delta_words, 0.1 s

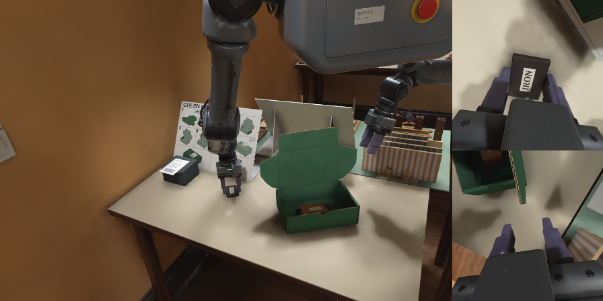R 430 590 1007, -33 94 -7, -10 3 99, 43. L -64 771 1086, 0 100 0, 99 0 10, 50. Base. Camera 1565, -5 48 88, 99 11 0

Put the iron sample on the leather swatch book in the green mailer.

R right 0 L up 2 close 10 B500500500
